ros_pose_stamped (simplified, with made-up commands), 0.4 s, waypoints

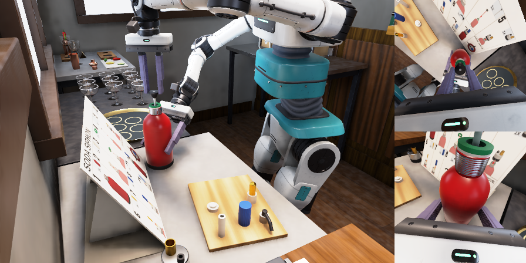R 526 106 815, 51 63 -59, 77 -63 0, 93. L 517 94 1013, 0 0 -100, 96 -29 -1, 34. Base. Camera 487 972 1295, -11 -89 -45, -99 13 -2
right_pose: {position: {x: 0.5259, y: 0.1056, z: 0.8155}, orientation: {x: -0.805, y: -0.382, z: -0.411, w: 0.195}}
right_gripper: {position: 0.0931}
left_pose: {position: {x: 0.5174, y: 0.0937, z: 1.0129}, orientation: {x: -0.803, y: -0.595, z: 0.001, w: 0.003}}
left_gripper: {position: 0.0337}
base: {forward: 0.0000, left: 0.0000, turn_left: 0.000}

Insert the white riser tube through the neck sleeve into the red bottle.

right_pose: {position: {x: 0.5258, y: 0.1056, z: 0.8165}, orientation: {x: -0.805, y: -0.382, z: -0.411, w: 0.195}}
right_gripper: {position: 0.0829}
left_pose: {position: {x: 0.5174, y: 0.0949, z: 0.9826}, orientation: {x: -0.803, y: -0.596, z: 0.000, w: 0.002}}
left_gripper: {position: 0.0013}
base: {forward: -0.0001, left: -0.0001, turn_left: 0.000}
